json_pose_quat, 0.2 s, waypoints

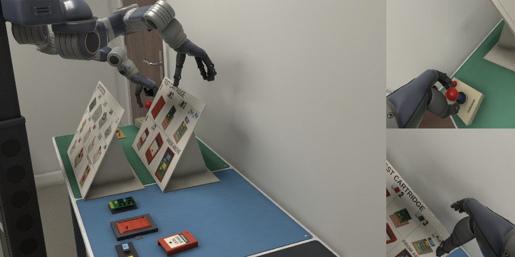R 392 -330 322, 0 0 -100, 100 0 0, 96, tips 15 -12 123, 21 106 124, 4 106 125, -13 107 122, -28 104 102. L 516 163 109, 0 -1 -100, -85 52 0, 41, tips 15 -19 124, 23 -74 126, 6 -75 125, -10 -40 66, -21 -39 59. Base. Camera -440 -1483 666, 55 76 -34, 80 -59 -4
{"right": {"position": [0.392, -0.330, 0.322], "rotation": [0.000, -0.707, -0.707, 0.002], "gripper": 0.096, "thumb": [0.015, -0.012, 0.123], "index": [0.021, 0.106, 0.124], "middle": [0.004, 0.106, 0.125], "ring": [-0.013, 0.107, 0.122], "little": [-0.028, 0.104, 0.102]}, "left": {"position": [0.516, 0.163, 0.109], "rotation": [0.002, 0.491, -0.871, 0.002], "gripper": 0.041, "thumb": [0.015, -0.019, 0.124], "index": [0.023, -0.074, 0.126], "middle": [0.006, -0.075, 0.125], "ring": [-0.010, -0.040, 0.066], "little": [-0.021, -0.039, 0.059]}, "base": [0.000, 0.000, 0.000]}

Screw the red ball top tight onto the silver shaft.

{"right": {"position": [0.392, -0.331, 0.322]}, "left": {"position": [0.517, 0.162, 0.108], "rotation": [0.002, 0.632, -0.775, 0.003], "index": [0.023, -0.075, 0.126], "little": [-0.021, -0.039, 0.060]}}
